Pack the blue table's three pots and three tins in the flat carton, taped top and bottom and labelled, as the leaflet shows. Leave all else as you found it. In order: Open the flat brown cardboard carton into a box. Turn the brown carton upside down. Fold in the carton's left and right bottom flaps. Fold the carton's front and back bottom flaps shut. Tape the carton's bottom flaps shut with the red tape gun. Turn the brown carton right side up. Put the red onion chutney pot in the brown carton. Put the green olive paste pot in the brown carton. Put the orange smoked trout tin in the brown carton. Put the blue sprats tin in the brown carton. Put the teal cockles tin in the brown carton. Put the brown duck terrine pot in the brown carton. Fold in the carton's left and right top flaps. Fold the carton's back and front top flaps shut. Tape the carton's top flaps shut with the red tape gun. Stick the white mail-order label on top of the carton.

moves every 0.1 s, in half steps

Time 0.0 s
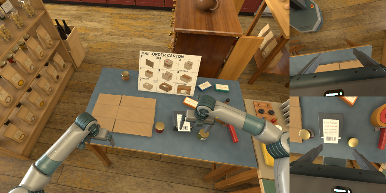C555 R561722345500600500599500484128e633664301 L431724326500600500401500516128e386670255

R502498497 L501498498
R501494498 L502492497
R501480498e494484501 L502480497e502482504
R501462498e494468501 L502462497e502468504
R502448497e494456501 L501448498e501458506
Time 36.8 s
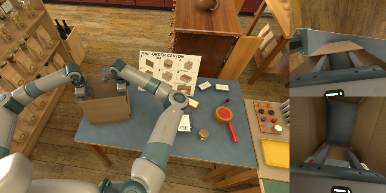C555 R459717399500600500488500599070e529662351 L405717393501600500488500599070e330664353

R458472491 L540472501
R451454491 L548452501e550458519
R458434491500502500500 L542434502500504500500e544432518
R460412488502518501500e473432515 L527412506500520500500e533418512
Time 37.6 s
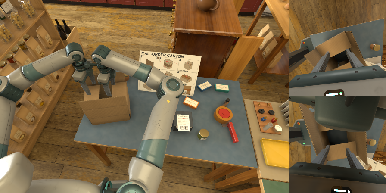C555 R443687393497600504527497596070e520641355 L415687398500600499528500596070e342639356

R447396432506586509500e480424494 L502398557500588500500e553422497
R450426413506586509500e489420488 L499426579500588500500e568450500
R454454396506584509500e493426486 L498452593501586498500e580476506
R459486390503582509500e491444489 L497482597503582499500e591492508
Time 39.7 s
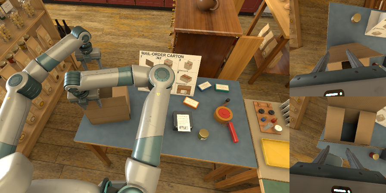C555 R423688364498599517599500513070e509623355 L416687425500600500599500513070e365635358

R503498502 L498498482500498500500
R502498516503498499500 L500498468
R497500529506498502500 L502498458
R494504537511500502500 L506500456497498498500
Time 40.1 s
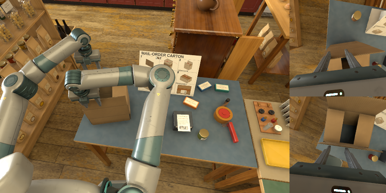C555 R423688368497598519599500514060e509624355 L416687419500600500599500513060e360635358

R493506539515500503500 L505502457494498498500
R493512539519500503500 L506506456491500499500
R493516539522500503500 L507508454491502499500e490508500
R494522542525500502500 L508514450489502498500e489512502
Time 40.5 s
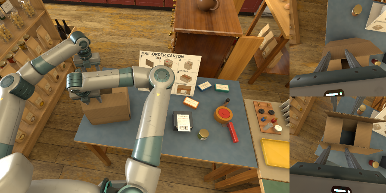C555 R422690375496595530599500514060e510625355 L417688412501600496599500514060e356636358

R492526540527500504500 L508516450489500498500e487514501
R494530537525500505500 L505522453491500499500
R496532531522500503500 L506524456493500500500
R496532527521500502500 L506528456
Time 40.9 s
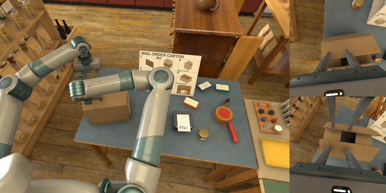C555 R421695381494590544599500514060e510628356 L418692405501600493599500514060e352639358

R497532522519500503500 L507530454
R498530518518500502500 L506532451
R498528513513500502500 L506534451
R499524509509500501500 L505536460
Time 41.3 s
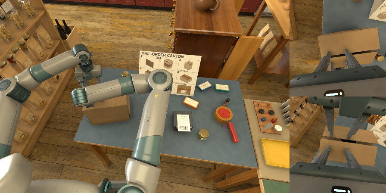C555 R421699384493585552599500514060e509632357 L419697398501600492599500514060e348643358

R498518506504500501500 L503538471
R500506500 L501538481
R502488494e499488497 L502532487
R504458476 L501524491
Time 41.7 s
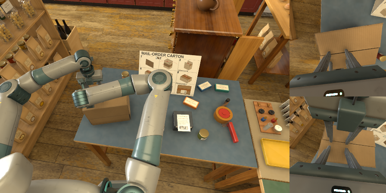C555 R421700384492584554599500514060e509633357 L420703394501600492599500514060e346646357

R510432456502502501500
R535434444498512506500
R565454443494522513500
R602482456488538521500e602504467
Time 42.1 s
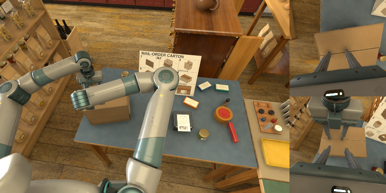C555 R428690375492584553600505506060e514626354 L420704394501600492599500514060e346647358

R628504468484548528500e632524454 Le503498499
R640520479483554529500e643536442
R640524482484554528500
R638526485485556526500
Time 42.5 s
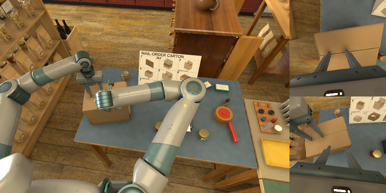C555 R453693371493588547593522472060e539631344 L420704394501600491599500514060e346646357

R640528486484558528500
R644530487482560526500
R646530488483560525500e622544387
R645532489484560523500e610536381
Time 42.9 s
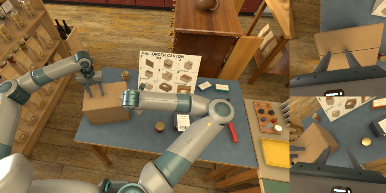C555 R479698369494591540571532438060e563640326 L420704394501600491599500514060e346646357

R642534490485560522500
R642534490485562522500
R642532490484562520500
R639532490485560519500
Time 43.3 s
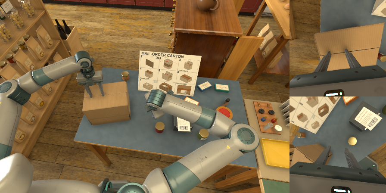C555 R506705367495594533537533413060e579646303 L420704394501600492599500514060e346646357

R634530492486558517500
R635532490487560515500
R638534489487562515500
R642536490488564514500
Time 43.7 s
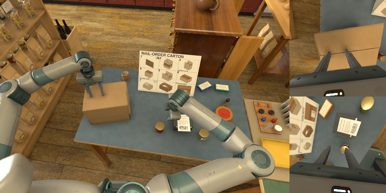C555 R531711365496596527499527404060e587650284 L420704394501600491599500514060e346646357

R642534490487562513500
R638532489488560511500
R633532489488560511500
R633534489489560509500
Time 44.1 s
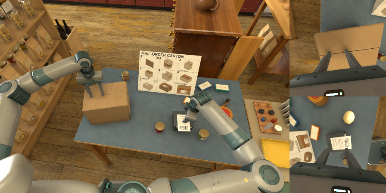C555 R556718363497598520460517410060e589652272 L420704394501600491599500514060e346646357

R638536489487562508500
R640536489487564508500
R642536487487566505500
R642536487488566504500
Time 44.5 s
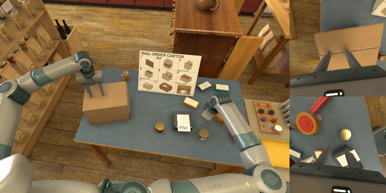C555 R582725361497599513427507432060e590652268 L420704394501600491599500514060e346646357

R640538489489564502500
R640538489489564502500
R640538489489564502500e492504543 Le507504500
R636538488488562499500e492504555
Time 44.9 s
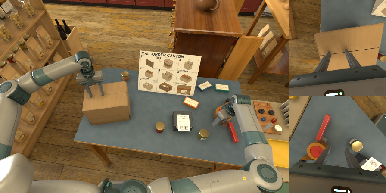C555 R608732359498600506406500466060e589653272 L420704394501600491599500514060e345646357

R628534490489558498500e486508563
R612532491491552496500e483514571
R594526493493544496500e483512571
R558514496495528497500e482510551
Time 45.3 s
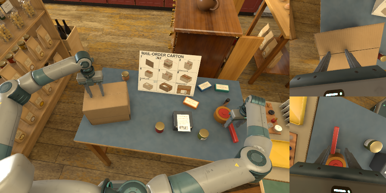C555 R628739357499600500400499498060e587655283 L420704394501600491599500514060e345647357

R527504499
hold
hold
R497496498501500498500
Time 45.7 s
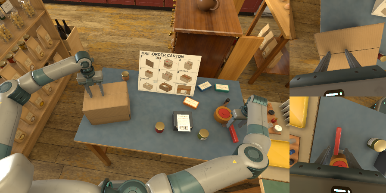C555 R630739357499600499400499500060e586656286 L420704394501600491599500514060e345647357

R497496498
hold
R497500501
R502510501500498500500
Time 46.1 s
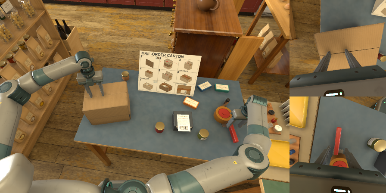C555 R630739357500600500400500501060e586656285 L420704394501600492599500514060e345647357

R503526502
R505544503500496500500
R503556502
R502556501
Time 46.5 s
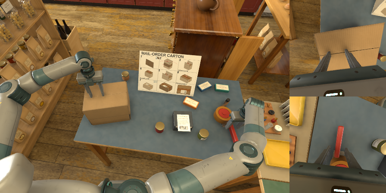C555 R631748358499600500400499498060e585659289 L420704394501600491599500514060e345647357

R499546497
R499532497
R498522499
hold
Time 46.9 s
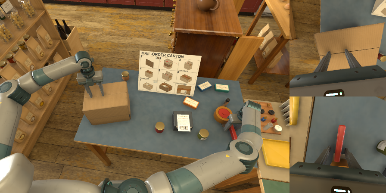C555 R631754358499600500400499498060e584662291 L420704394501600491599500514060e345647357

R497502498
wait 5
R497496498
hold
hold
hold
R498496496500500500460
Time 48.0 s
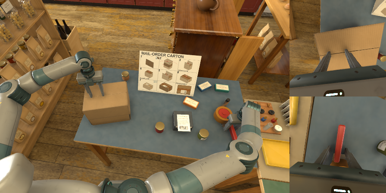C555 R631754358500600500400500498060e584662291 L420704394501600491599500514060e345647357

R498496496500500500460
R497496498501500498460
R498496499501500498470
hold
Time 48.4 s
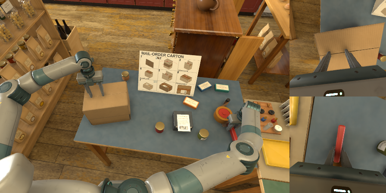C555 R631754358500600500400500498022e584662290 L420704394501600491599500514060e345647357

R498496499500500500500
R497486498
R497470498
R493450500502496497500
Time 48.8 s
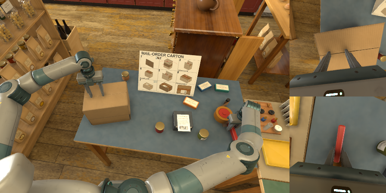C555 R631753358500600499400500498022e584661291 L420704394501600491599500514060e345647357

R487432505505488489500
R474424509507474476500
R464428514509464465500
R456434519509456458500
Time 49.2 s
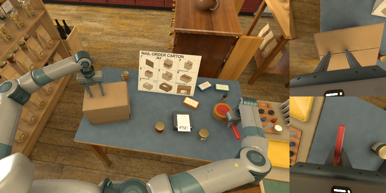C555 R628741359514599502402514485022e588656280 L420704394501600491599500514060e345647357

R451436522511450455500
R446432526511446452500
R442428528511442447500
R437424532512438443500
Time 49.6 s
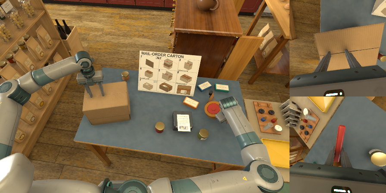C555 R619730364542589516422545457022e590653269 L420704394501600491599500514060e345647357

R434422533512438440500
R433420534512438440500
R430420535512438443500
R426420534512436443500
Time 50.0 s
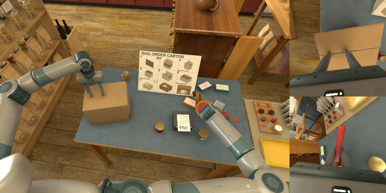C555 R608716371561567542466570437022e591653263 L420704394501600491599500514060e345647357

R424422533512436440500e502504472
R422424534512436440500e501506474
R417428533512438440500e502506472 Le506508502
R415430532513438441500e500502471 Le505506503
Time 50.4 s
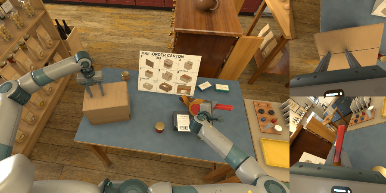C555 R594703377559540570520577439022e591653257 L420704394501600491599500514060e346647357

R414434531512438443500e499498470
R416438528511440445500e499496473
R414440527509440443500e498496474
R410442526510440442500e499498473
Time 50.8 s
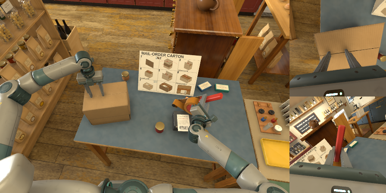C555 R579692383539517591566564460022e591653252 L420704394501600491599500514060e346647357

R407442527512438440500
R406444525513436439500
R402448523512440440500
R401454522510446446500
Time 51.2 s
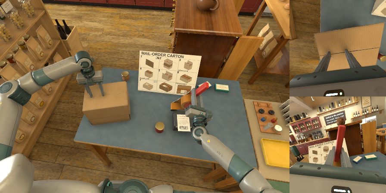C555 R562683389504502600594534495022e591652248 L420704394501600491599500514060e346647357

R387458527506462463500
R375458534503480481500
R362462539502492494500
R359468540
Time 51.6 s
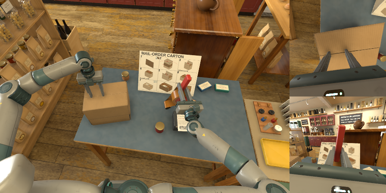C555 R540676395488500599598518512022e591653258 L420704394501600491599500514060e346647357

R362474539
R366476537e476514636
R364476536e467508642
R362476537e454506650
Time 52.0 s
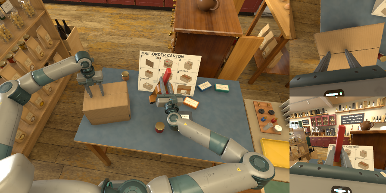C555 R516672403487500599598518512022e587656281 L420704394501600491599500514060e346647357

R363478535e445504649
R372480532
R402484520
R438490506
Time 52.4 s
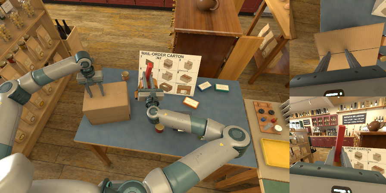C555 R493670409487500599598518513022e578657306 L420704394501600491599500514060e346647357

R471494497
hold
hold
R497496498501500498500
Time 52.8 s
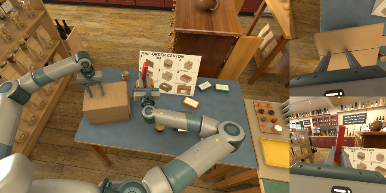C555 R490669409487500599598518513022e576657309 L420704394501600491599500514060e346647357

hold
hold
R491492499502498501500
R484488499501498503500
R475488498499498504500 L498506496
